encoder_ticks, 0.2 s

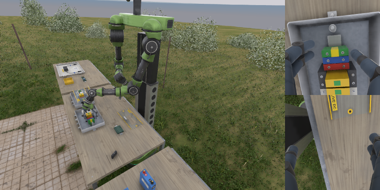R joints -56 -33 129 38 -105 73, 118 -47 1017, 4 8 -100, 98 -19 3, 126, tips 0 -75 146, 12 74 147, -12 74 147. L joints -37 13 75 -26 -59 -161, 522 -23 955, 2 27 -96, 94 -33 -7, 66, tips 0 42 145, 12 -40 147, -12 -42 147. Torso joints 836. Base. Camera 814 943 1800, -58 -62 -54, -75 66 4
1410,1675,3516,2485,849,2873,126,0,-75,146,12,74,147,-12,74,147,1627,2198,2906,1758,1378,222,66,0,42,145,12,-40,147,-12,-42,147,836,0,0,2048

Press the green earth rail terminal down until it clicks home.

1409,1675,3516,2485,850,2874,126,0,-75,146,12,74,147,-12,74,147,1654,2132,3006,1840,1401,209,66,0,43,145,12,-40,147,-12,-41,147,836,0,0,2048
